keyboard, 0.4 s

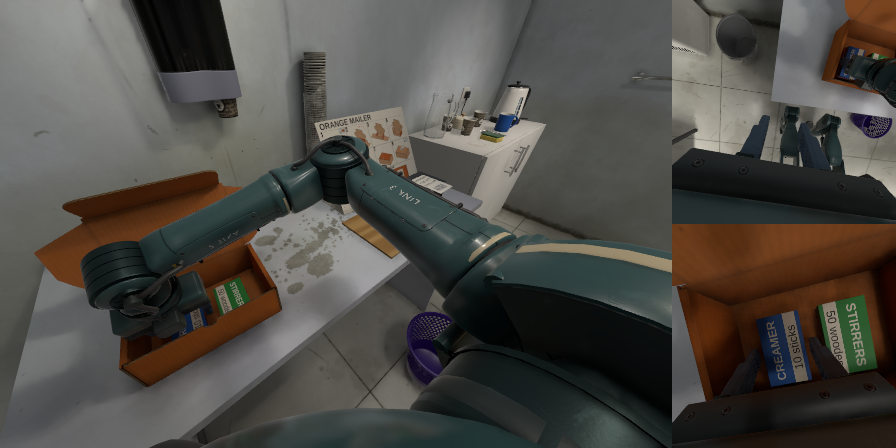R -284 399 227, -19 94 28, 82 0 58, 67. L -348 154 -31, -9 99 14, 81 0 58, 40. Base. Head -35 37. Camera 436, 0 61 79, 100 0 0

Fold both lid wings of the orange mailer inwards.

R> d7 r81 s1 k2 e2 x5 L> a3 r8 w4 q3 l2 z10
